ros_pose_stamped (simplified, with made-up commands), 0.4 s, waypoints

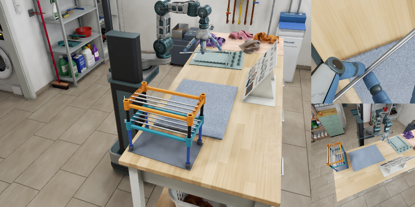R 97 -450 1094, 0 0 -100, -90 -43 0, 2, tips 0 -8 156, 118 0 143, 0 13 156, -118 0 143. Base. Camera -1587 -904 1812, 75 37 -55, 41 -91 -4
pose: {position: {x: 0.0970, y: -0.4495, z: 1.0943}, orientation: {x: 0.846, y: -0.533, z: 0.003, w: 0.001}}
gripper: {position: 0.0017}
thumb: {thumb_x: 0.0000, thumb_y: -0.0082, thumb_z: 0.1561}
index: {index_x: 0.1176, index_y: 0.0000, index_z: 0.1430}
middle: {middle_x: 0.0000, middle_y: 0.0125, middle_z: 0.1564}
ring: {ring_x: -0.1177, ring_y: 0.0000, ring_z: 0.1433}
base: {forward: 0.0000, left: 0.0000, turn_left: 0.000}

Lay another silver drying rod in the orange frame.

pose: {position: {x: -0.0273, y: -0.4679, z: 1.1984}, orientation: {x: 0.705, y: -0.709, z: 0.002, w: 0.001}}
gripper: {position: 0.0000}
thumb: {thumb_x: 0.0000, thumb_y: 0.0048, thumb_z: 0.1479}
index: {index_x: 0.1107, index_y: 0.0000, index_z: 0.1480}
middle: {middle_x: 0.0000, middle_y: -0.0094, middle_z: 0.1428}
ring: {ring_x: -0.1111, ring_y: 0.0000, ring_z: 0.1480}
base: {forward: 0.0002, left: 0.0000, turn_left: 0.000}
